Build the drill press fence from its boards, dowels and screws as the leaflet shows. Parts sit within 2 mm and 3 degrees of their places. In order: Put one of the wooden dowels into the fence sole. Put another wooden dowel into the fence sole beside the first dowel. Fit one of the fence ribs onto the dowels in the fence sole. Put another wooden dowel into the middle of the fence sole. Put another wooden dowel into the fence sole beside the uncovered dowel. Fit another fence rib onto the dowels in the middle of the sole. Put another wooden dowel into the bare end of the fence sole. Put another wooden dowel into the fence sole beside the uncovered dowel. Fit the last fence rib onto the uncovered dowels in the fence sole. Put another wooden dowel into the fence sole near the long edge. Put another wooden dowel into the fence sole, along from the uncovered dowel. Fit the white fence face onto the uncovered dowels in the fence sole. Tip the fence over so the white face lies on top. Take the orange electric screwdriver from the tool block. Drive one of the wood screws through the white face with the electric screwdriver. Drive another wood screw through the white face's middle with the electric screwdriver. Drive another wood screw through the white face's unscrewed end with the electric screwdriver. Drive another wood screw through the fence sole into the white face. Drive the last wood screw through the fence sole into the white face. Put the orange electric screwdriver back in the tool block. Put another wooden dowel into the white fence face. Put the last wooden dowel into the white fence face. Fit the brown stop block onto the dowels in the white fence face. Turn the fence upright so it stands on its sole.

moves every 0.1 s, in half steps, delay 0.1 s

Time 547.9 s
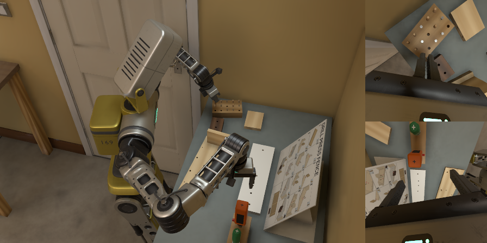C546 R526785444500600500400500503104e477738392 L520832601533593515544500410006e450762639

L537476409497508505500e603498479
L543490403499508504500e614498470
L540498401498508503500e613500457
L532500398499508502500e605498451
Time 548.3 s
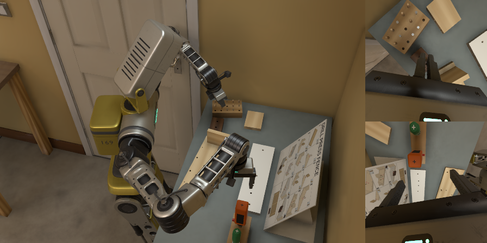C546 R526785444500600500400500503104e477738392 L528825583530595512538500407006e470761635

L522500396499510502500
L508500394499510502500
L493500395499508502500
L475500400500508500500
